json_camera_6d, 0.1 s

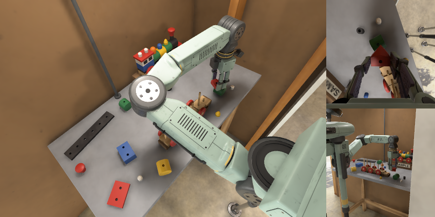R 241 -120 764, 9 57 82, 34 75 -56, 49. Base. Camera 667, -9 -59 -81
{"arm": {"position": [0.241, -0.120, 0.764], "rotation": [0.935, -0.329, 0.128, 0.342, 0.754, -0.561], "gripper": 0.049}, "base": [0.000, 0.000, 0.000]}

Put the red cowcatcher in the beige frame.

{"arm": {"position": [0.205, -0.094, 0.748], "rotation": [0.800, -0.527, 0.286, 0.593, 0.626, -0.505], "gripper": 0.038}, "base": [0.000, 0.000, 0.000]}
